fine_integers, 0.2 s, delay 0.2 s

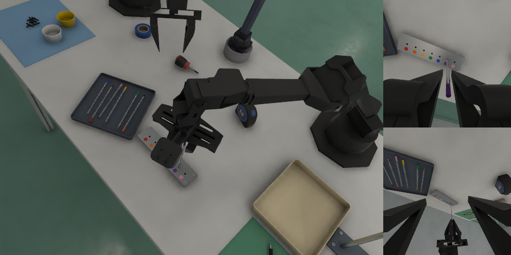R 307 -72 170, 41 40 -82, -70 71 -1, 66. L 506 144 129, 0 0 -100, -19 98 0, 13. Camera 785 295 713, -48 -25 -84, -63 77 14
30654,-7209,17009,-9748,23589,3010,6600,50605,14443,12882,-2964,31266,60,1350

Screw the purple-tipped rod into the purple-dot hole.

30654,-7201,16999,-9766,23593,2999,6600,50581,14532,12677,-15453,27425,93,1346
